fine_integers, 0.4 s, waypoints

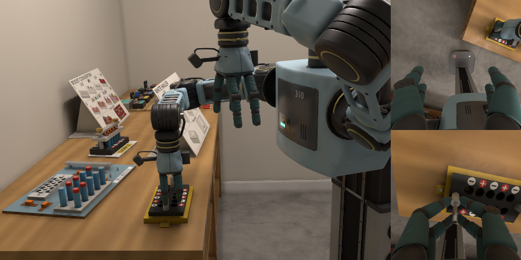R 414 -112 921, 0 0 -100, -13 -99 0, 10, tips 19 -13 130, 19 13 131, -19 6 128, -19 -6 128. L 308 102 1187, 0 0 -100, 0 -100 0, 112, tips 19 66 131, 19 -66 131, -19 -66 131, -19 66 131. Base. Camera 586 878 1390, -23 -93 -28, -97 26 -5
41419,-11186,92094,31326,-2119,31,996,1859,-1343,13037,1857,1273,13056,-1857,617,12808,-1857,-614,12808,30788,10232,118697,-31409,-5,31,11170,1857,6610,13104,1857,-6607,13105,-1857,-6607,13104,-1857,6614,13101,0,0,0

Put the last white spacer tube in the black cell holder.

41431,-11172,93944,31337,-2120,23,2392,1859,-2222,13045,1857,2160,13069,-1857,1577,12925,-1857,-1624,12925,30794,10249,118694,-31408,-5,16,11170,1857,6610,13104,1857,-6607,13105,-1857,-6607,13105,-1857,6614,13101,-5,2,1
